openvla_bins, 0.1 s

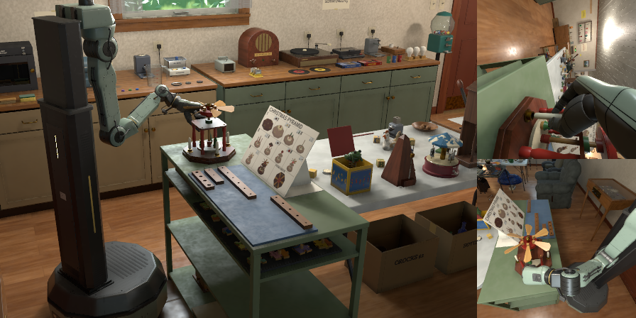R -187 -157 2654, 43 87 -25, 86 -30 42, 0, tips 20 42 148, 22 68 150, 8 54 76, -14 52 67. Base. Camera 1772, 1 -92 -38

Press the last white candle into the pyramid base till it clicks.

128 130 128 127 128 129 0 128 128 128 128 128 128 128 128 128 128 128 128 128 128 128
